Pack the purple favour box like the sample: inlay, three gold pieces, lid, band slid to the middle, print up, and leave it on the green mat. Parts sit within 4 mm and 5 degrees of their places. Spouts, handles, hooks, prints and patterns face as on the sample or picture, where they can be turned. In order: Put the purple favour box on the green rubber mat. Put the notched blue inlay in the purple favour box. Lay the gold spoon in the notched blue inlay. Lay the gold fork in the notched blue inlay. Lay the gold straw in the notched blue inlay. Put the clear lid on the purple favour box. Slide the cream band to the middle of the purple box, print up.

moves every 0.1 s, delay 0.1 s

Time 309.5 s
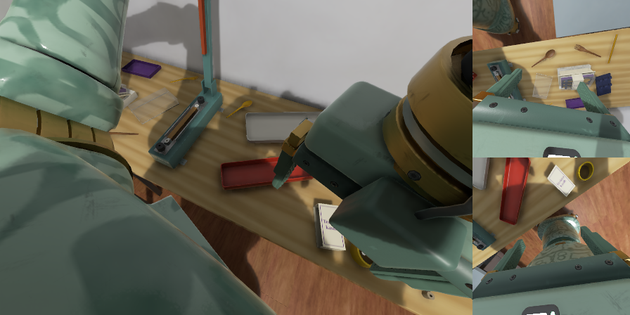C559 R523546257500600501569501428110e590507231 L390541331501600500430501571110e461500338

hold
B501503505
B502512519
R499500501 L499501501 B504522535
B505531550
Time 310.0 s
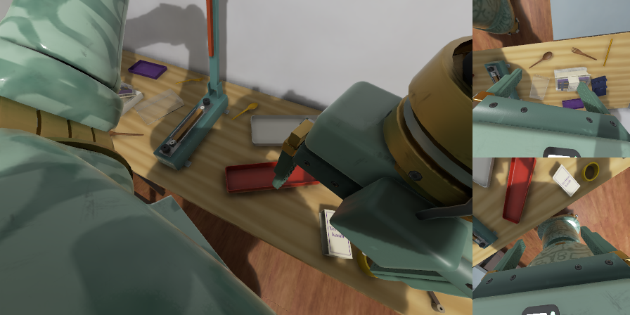C559 R523546257499600501569501428110e589507232 L390541331501600500430500571110e461500338

L498501501 B505537559
B505540562
R498499499 B506538560
B505532552
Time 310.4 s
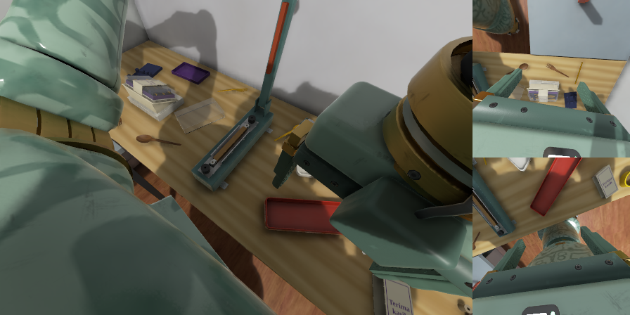C560 R523546257500600500569500428110e590507231 L390542331501600500430501571110e461500338

B504524539
B502514522
hold
hold
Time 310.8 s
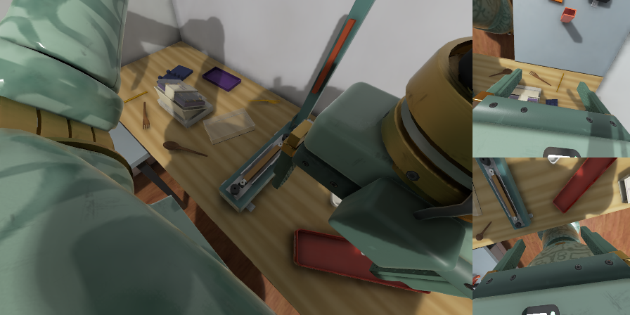C559 R523546257500600500569500428110e590507231 L390542331501600500430501571110e461500338

hold
hold
hold
hold
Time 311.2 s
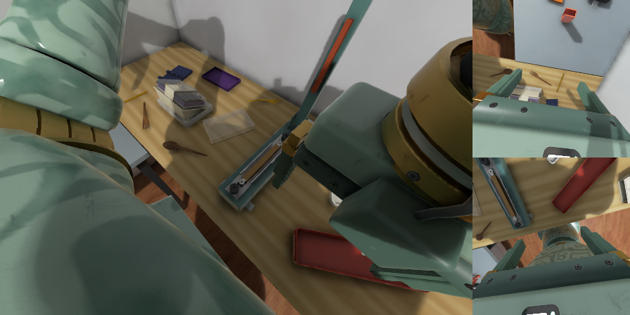C559 R523546257500600500569501428110e590507231 L390541331501600500430501571110e461500338

hold
L500500499
L500500496498501500500
L500501492495502501500
L500501488493503501500
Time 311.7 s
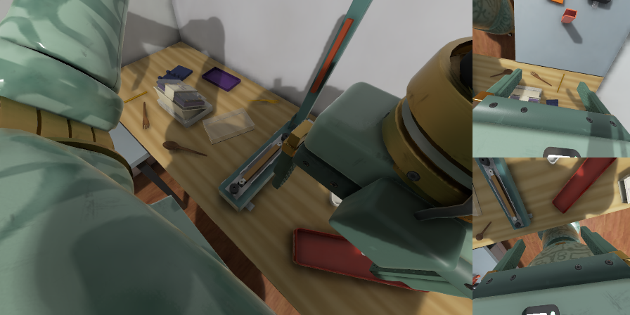C559 R523546257500600500569501428110e590507231 L390542330501600497431502572110e461501338

L500501483491504501500
L499501479488505502500e505502500
L499500475486506502500e506502500
L500498471483507502500e506506501
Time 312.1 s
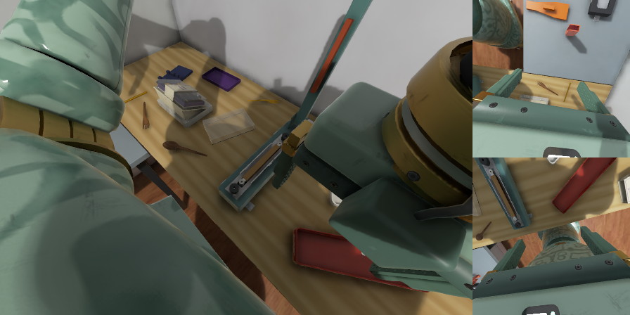C559 R523546257500600500569501428110e590507231 L390542322498598482436513576110e463502338

L499496468480509502500e509507501
L499493466478510501500e510507501
L498488463476511501500e509508501
L497483462473513500500e511507500
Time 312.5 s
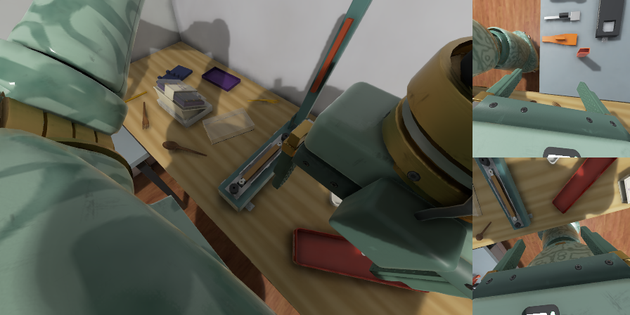C559 R523546257500600500569501428110e589506231 L390540308491588453447535577110e467505339

L496478463470514498500e512510501
L495472466468515497500e511511501
L494466469465516496500e513512500
L492460474463518494500e516515500
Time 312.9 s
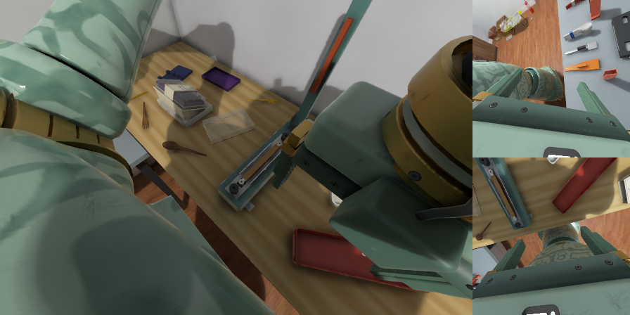C559 R523546257500600500569501428110e590507231 L388529292480559422465570562110e472509339

L490457482460518491500e514515500
L488454492458518489500e515515499
L486453502455518486500e515518499
L485455513452518483500e516520498
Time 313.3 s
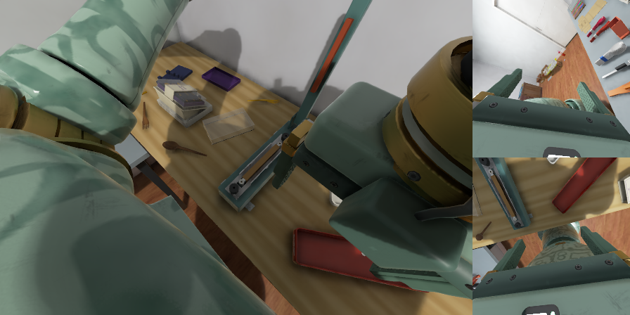C559 R523546257500600500569501428110e590507231 L383510286460511409491598516110e478516338

L485462525449516479500e516520497
L486473530446510475500e514522498
L492486523447498474500e507523500
L504496507451482478500e499521503
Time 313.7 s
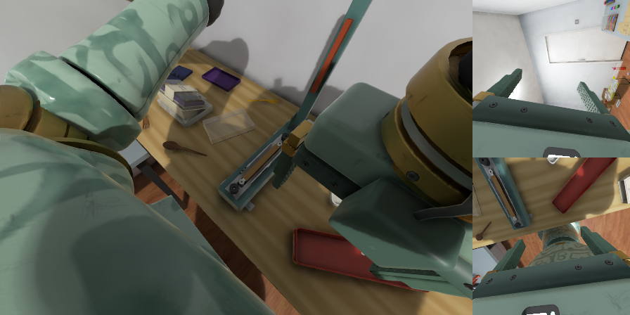C559 R523546257500600500569501428110e589507231 L377496296439465429523578442110e484524338

L515498491458469486500e490516506
L523497486467465495500e484512507
L526496489472465500500e482509508
L527497495474467502500e481508507
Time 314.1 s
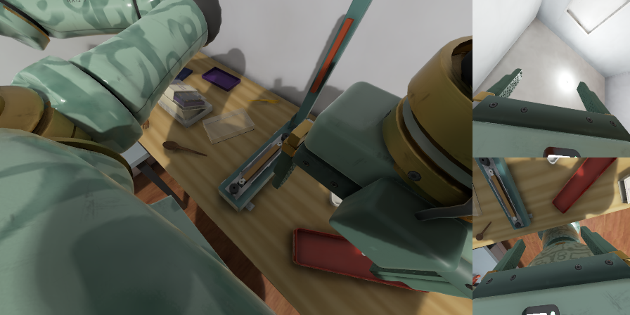C559 R523546257500600500569501428110e590507231 L385495294460434436566528430110e478531341

L527499502474468504500e481508508
L526501508475470505500e479508506
L524505512476472506500e479509506
L522509514476474507500e478509505
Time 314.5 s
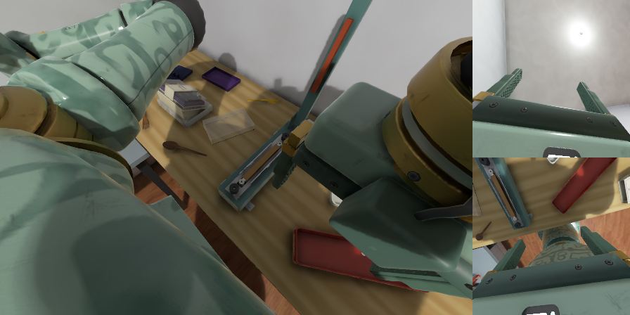C559 R523546257500600500569501428110e590507231 L396495296489411456592508461110e470534343

L522509516476476510500e475513505
L524503518475477517500e468522503
L528492521472479528500e457534501
L534481523472483537500e451538497
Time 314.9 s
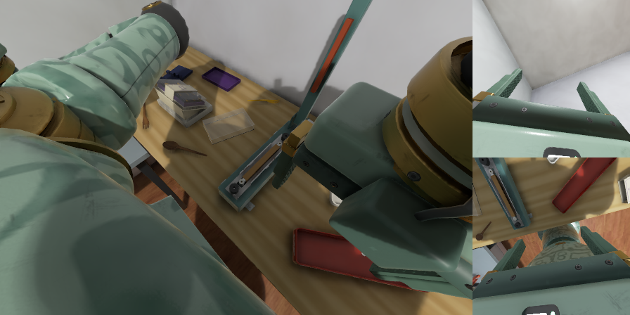C559 R523546257500600500569501428110e589507231 L407497305518402495598518493110e456544344

L544477528473489542500e452535493
L558482536472496545500e456530489
L568494542470500546500e461524488
L572510543469501545500e465518488
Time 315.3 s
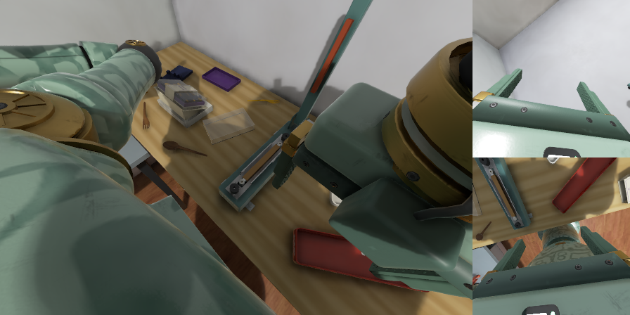C559 R523546257500600500569501428110e590507231 L428488320570439538570570486110e437557340

L570524538470503542500e469512488
L564530530472506536500e476504491
L555525517474509527500
L547513505476512517500
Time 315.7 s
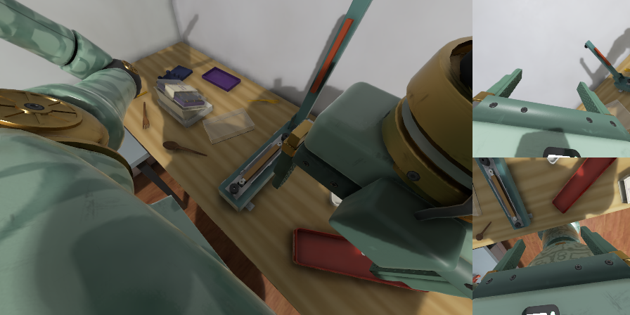C559 R523546257500600500569501428110e590507231 L458497336589506545521583448110e427559337

L543504498477513512500e503482507
L540502494476511510500e503482507
L538503493475509510500e504482507
L536506493475507511500e505483506
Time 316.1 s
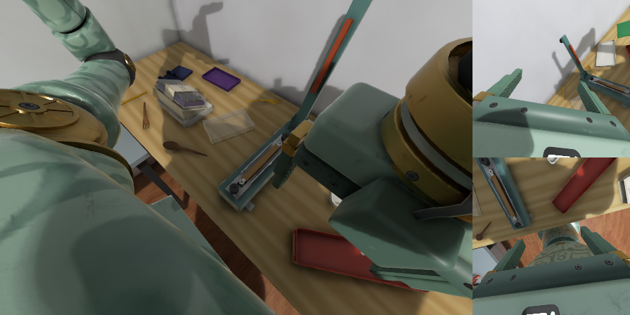C559 R523546257500600500569500428110e590507231 L476500336591536522496560420110e428550340

L534508494474504512500e505484505
L531509494474502512500e504484504
L529511494474500513500e502485503
L526514495474497514500e501486502
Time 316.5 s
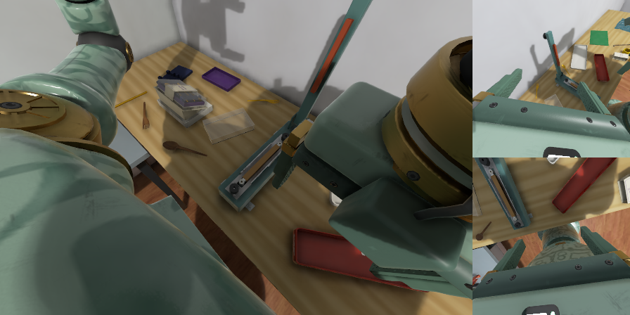C559 R523546257500600500569500428110e589507231 L491504334583556500484523404110e430543341

L524515497474495514500e501487502
L521516498476493514500e501488502
L519518499481494514500e500488501
L515521500490497514500e498488500
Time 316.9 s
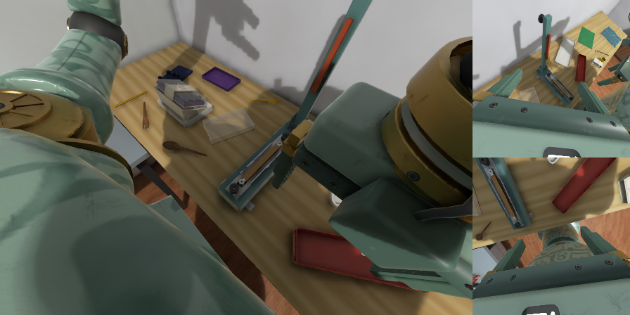C559 R523546257500600500569501428110e589506231 L501511334570569483492484402110e430537342

L511524501501502513500e498489500
L507527503509507512500e498489500
L503528504513510511500e498491500
L500528504513512511500e496490499
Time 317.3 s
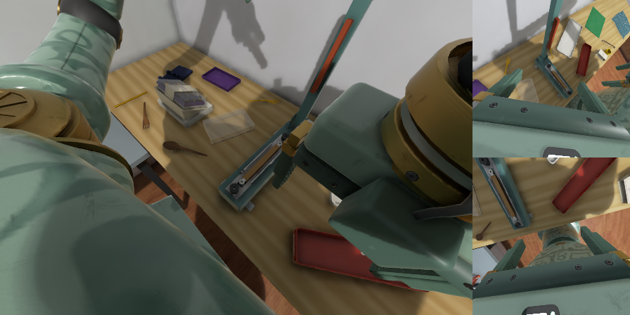C559 R523546257500600500569501428110e589507231 L506523335554582483490486402110e429533342

L498527504512513511500e497490499
L495525505511512510500e497493499
L493524506510511510500e497494499
L492523506509511510500e495491498
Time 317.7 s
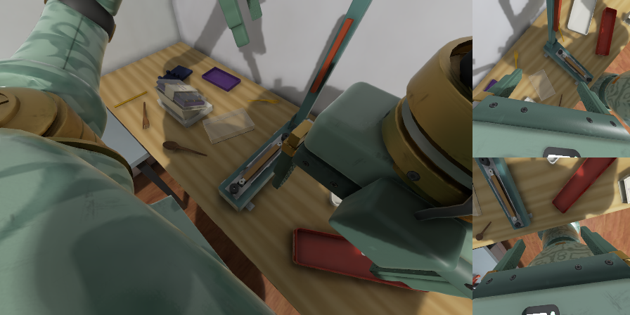C559 R523546257500600500569501428110e589507231 L504535338537592490472500404110e428529342

L491521505507511509500e496493498
L490519505506510509500e498496499
L490519505505510509500e498495499
L490517504505509508500e495494498
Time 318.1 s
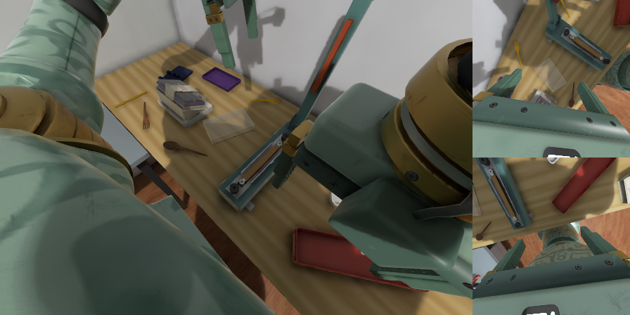C559 R523546257500600500569501428110e590507231 L501545340521598495456505410110e426527341

L490514503504508507500e495495498
L490512503503507506500
L491512504502507506500
L492511503502506506500
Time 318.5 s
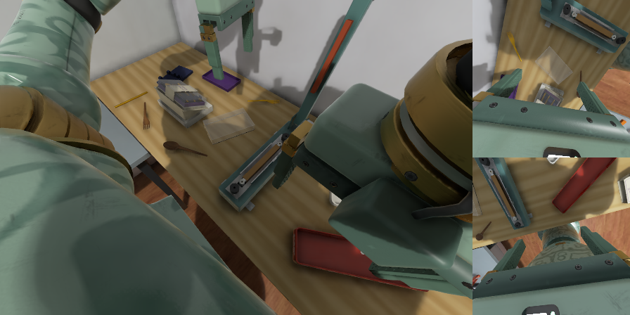C559 R524546257500600500569501428110e590507231 L497552342510599498445504417110e425526340

L492509502502505505500
L492507501501505504500e498497499
L494506501500504503500e498496499
L495505501501503503500e498497499
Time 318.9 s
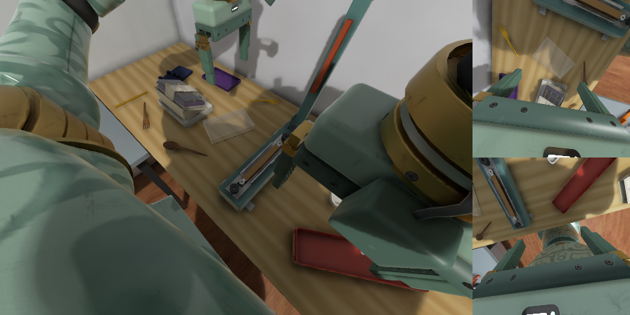C559 R523546257500600500569501428110e590507231 L493556343503600499438501422110e424524340

L496503501501502502500
L497501500500502501500
L499501500
hold
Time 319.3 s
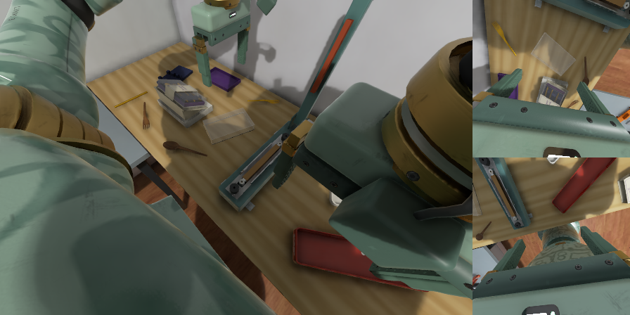C559 R523546257500600500569501428110e590507231 L492558344500600500435500424110e424524340

hold
hold
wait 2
L499498499
hold
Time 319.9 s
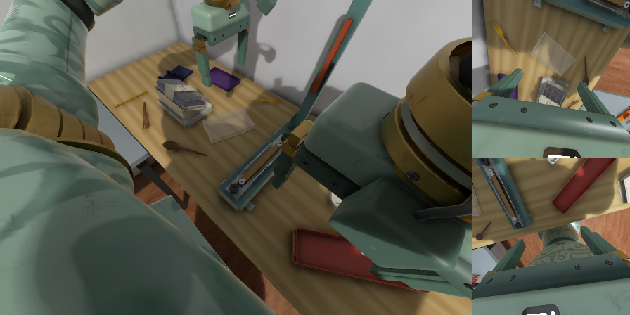C559 R523546257500600500569501428110e590507231 L492558343500600500435500424110e423524340

hold
hold
R509501501500502500460 L498503508500500500486
R520502503500504500460 L497508518500499500500
R532504505500507500460 L495513529
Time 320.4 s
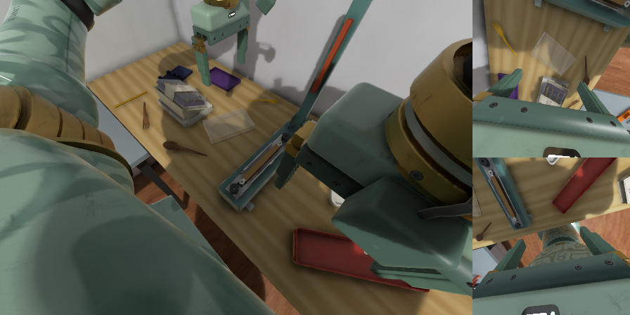C559 R526547258500600500568501427078e593507228 L491559346500600500436500424096e423525340

R541505507500509500470 L494515538
R547505507500510500500 L493517543501499500500
R549505506500510499500 L493518544
R549506501500510499500 L492519545501499500500
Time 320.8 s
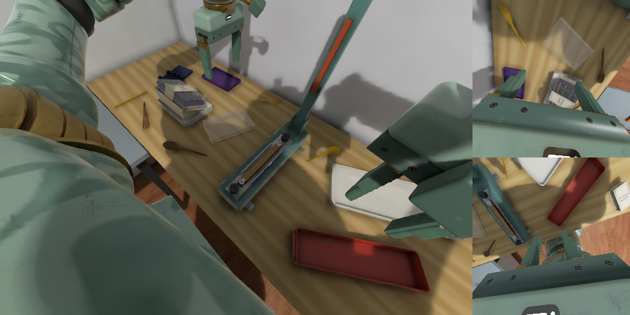C559 R545549261499600500557501418040e602509215 L488566363500600499437500422096e423527340

R549506494500511499500 L492518546501499500500
R547506485500511500500e517510460 L492518546501499500500
R544505478500511500500 L493518545501499500500
R541505472500511499500 L493518543501499500500
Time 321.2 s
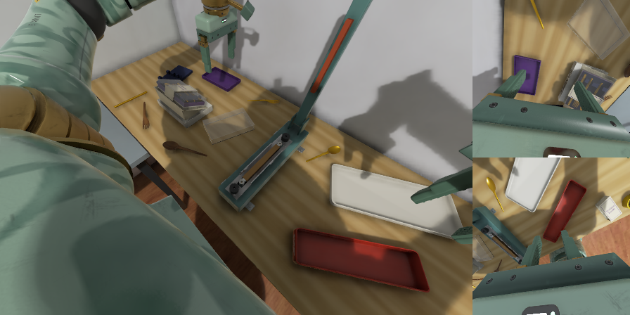C559 R567552257499600500543501410040e610513197 L484574384500600499438499422096e429529342

R539505469500510499500 L494516540501499500500
R539505468500510499500 L495512530
R538505468500510499500 L497507519
R538505467500510499500 L499503510
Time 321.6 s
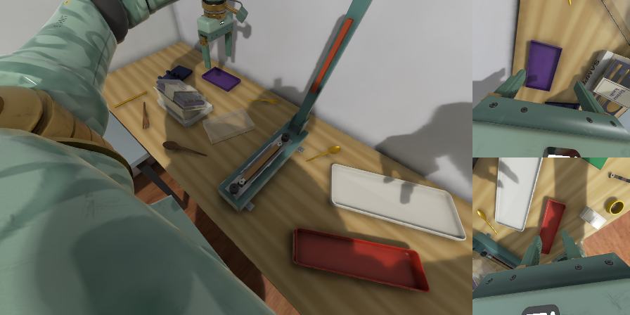C559 R585555243499600501528501404040e612516175 L482581399500600499439499421096e437530344

R538506467499510499500 L500500503
R537505466499511500500
R534505464500511500500
R527506460500511499500
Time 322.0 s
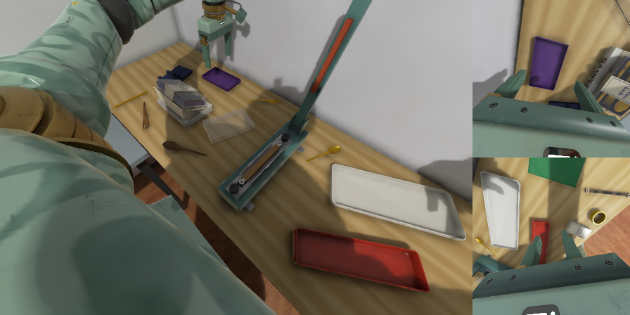C559 R602557229499600501512501401040e609520156 L482581401500600500439500421096e438530344

R519506455499511499500
R510505452499511499500
R502505450499510499500
R498505451499510500500
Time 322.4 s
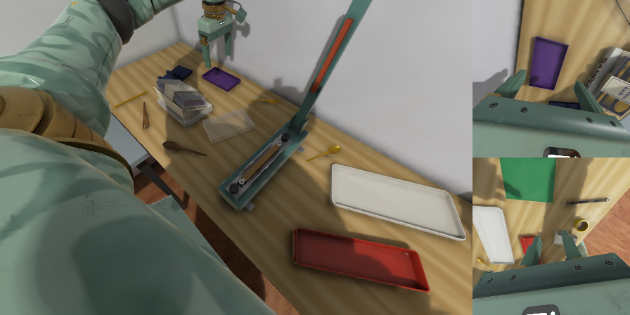C559 R609560209500600501495501400040e600526137 L482581401500600500439500421096e438530344

R497504456500509500500
R497503466500507500500
R498502477499505500500
R499500489
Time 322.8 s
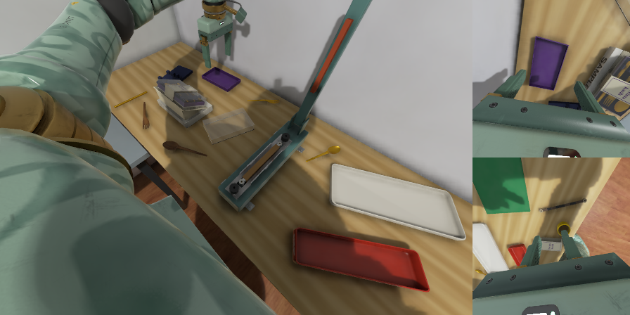C559 R608563191500600501483501401040e590532124 L482581401500600500439500421096e438530344

R499499497
hold
hold
hold
L501507501
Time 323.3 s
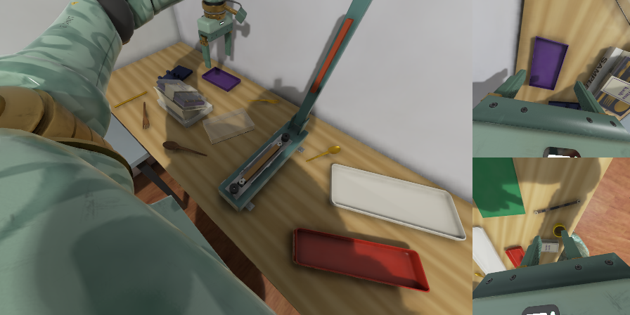C559 R608562190500600500482500402040e590532124 L482581401500600500439500421096e438530344

L501515503
L502522505
L502525505500501500500
L502522504
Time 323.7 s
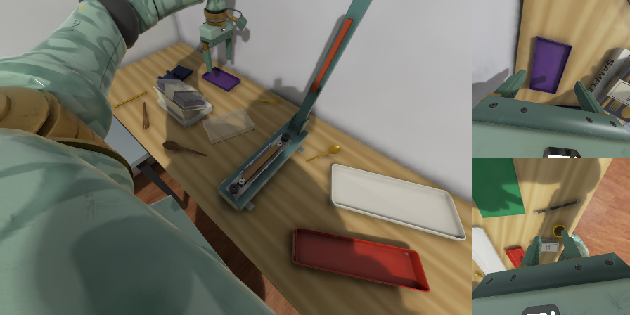C559 R608562190500600500482500402040e590532124 L482589402500600500439500421096e441534345

L501516503
L501507501
L500501500
hold
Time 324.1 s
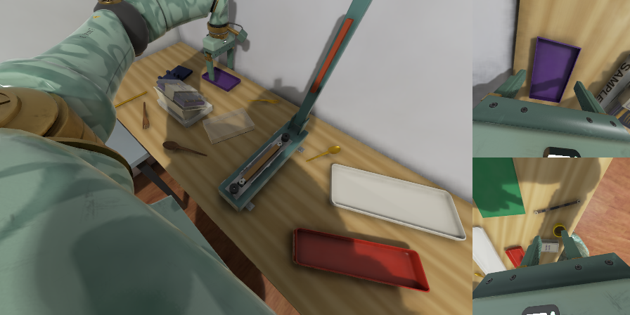C559 R608562190500600500482500402040e590532124 L483595404500600500438500421096e442536345

hold
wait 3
L498507500500501499497
L497513501
L498514501500500500497
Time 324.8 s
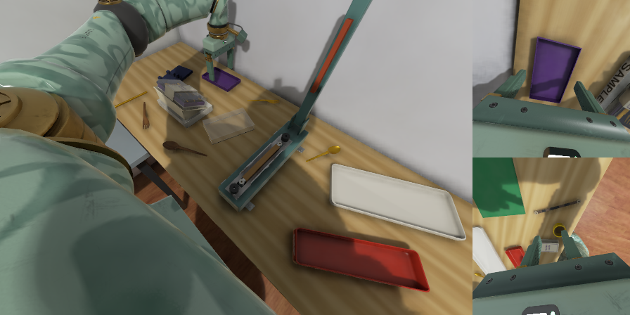C559 R608563190500600500482500402040e590532124 L482597404500600500438500422093e442538345

L499512500
L499507500500500499497
hold
hold
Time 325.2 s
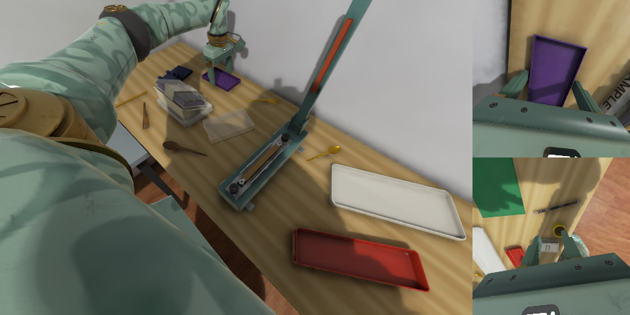C559 R608562190500600500482500402040e590532124 L482601404501600500438500422087e442539344

L500499500501500500497
hold
L500499499500500500497
hold
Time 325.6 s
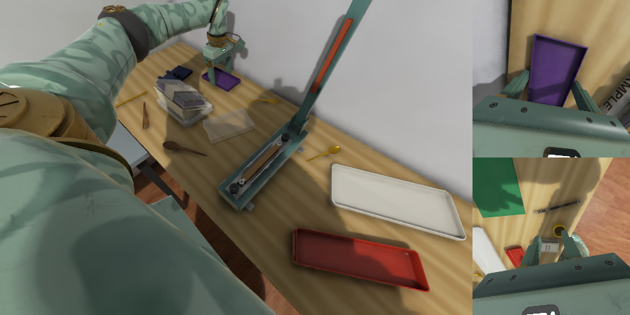C559 R608562190500600500482500402040e590532124 L482601404501600500438501422081e442539344

L500499500500500500497
hold
L500499500500500500497
hold
L499499499500500500497
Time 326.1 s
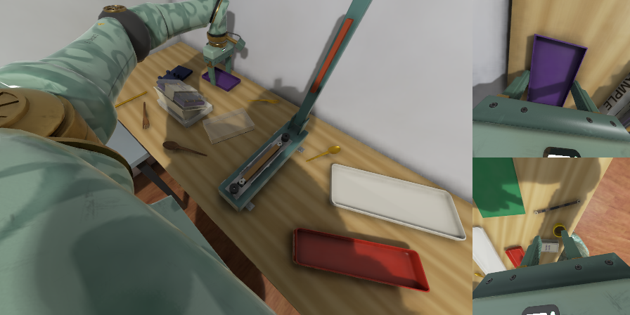C559 R608562190500600500482500402040e590532124 L482601404501600500438501422080e442539344

L499499499500500500497
L500499500500500500497
hold
L500500500500500500497
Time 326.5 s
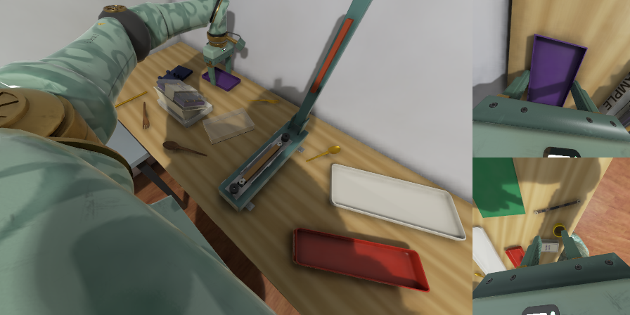C559 R608562190500600500482500402040e590532124 L482601404501600500438500422080e442539344

L499498499
L499490499
L500480499
L501471491500499500500
L502465482
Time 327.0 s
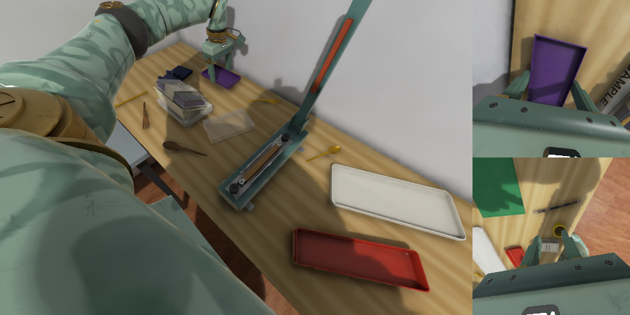C559 R608562190500600500482500402040e590532124 L482595403501600500438501422080e440536344

L503463475500498500500
L504463470500497500500
L504464465500497501500
L505468462499498501500
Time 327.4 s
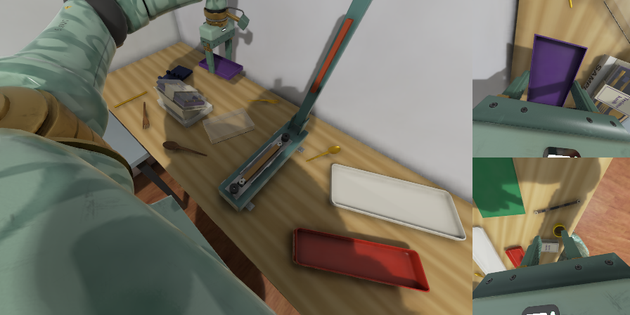C559 R608563190500600500482500402040e590532124 L484579392501600501441501420080e430530342

L506474459499498500500
L506480456499497500500
L506487452499497500500
L506493451499498500500
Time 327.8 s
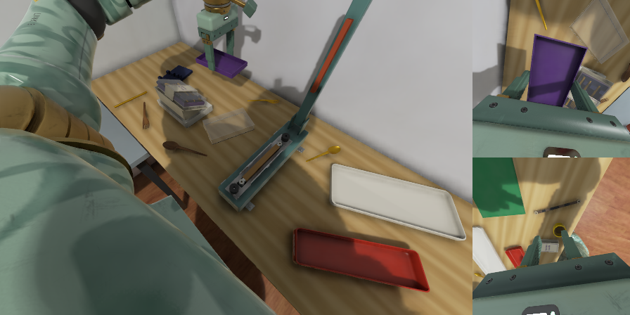C559 R608562190500600500482500402040e590532124 L487569373500600501444501417080e424528340

L507496450499498500500
L507496451499497500500
L507496451
L506497450499498500500
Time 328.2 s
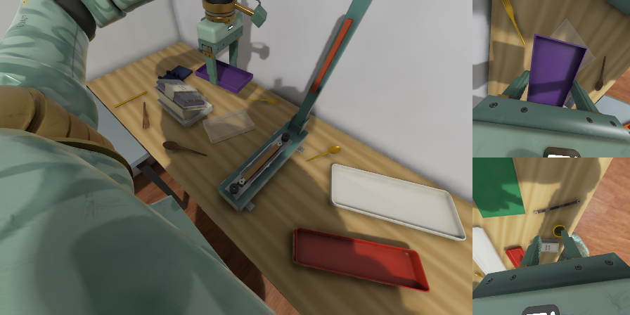C559 R608562190500600500482500402040e590532124 L491567352500600501446501416080e422528339

L506497453499498500500
L506497457499498500500
L505498467499498500500
L503499478
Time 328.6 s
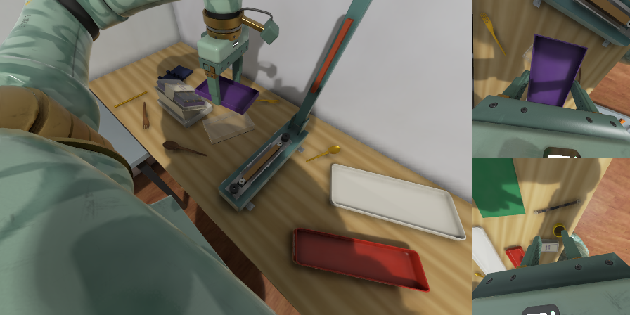C559 R608562190500600500482500402040e590532124 L494566333500600501449501414080e425528341

L501499488
hold
L500500499499500500500
L500500500
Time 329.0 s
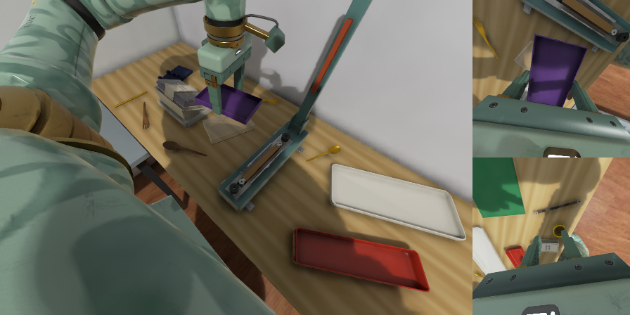C559 R608562190500600500482500402040e590532124 L494566328500600501449501414080e426528341

hold
B500496499
B500488498
B500479497
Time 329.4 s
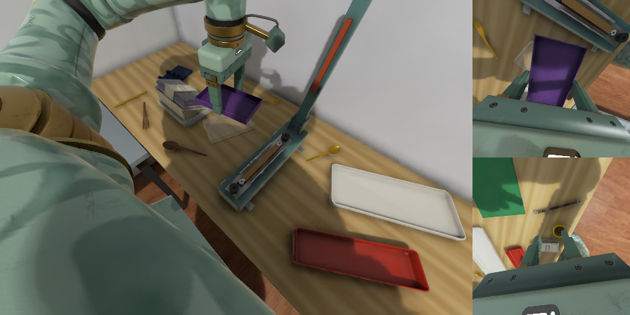C560 R608562190500600500482500402040e591532123 L494566328500600500449500414080e427528340

B499470496
B499462495
B499456494
B499450493
